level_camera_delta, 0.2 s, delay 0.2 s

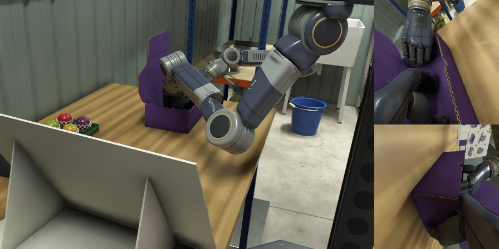R 5 472 1356, -69 69 22, -30 0 -95, 8, tips 14 35 124, 21 58 124, 4 58 125, -12 59 121, -27 59 109. L -8 482 1212, -5 100 1, -9 1 -100, 59, tips 15 -10 124, 21 -85 125, 4 -84 125, -13 -85 122, -27 -87 109. Base. Camera 1280, 2 38 92, 100 -6 0

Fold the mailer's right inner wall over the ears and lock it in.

R503495499500499502511t499492499i500507500m500507500r500509501l500508500 L500507499500500500501t500501500i500501500m500500500r500500500l500501500 B500500500
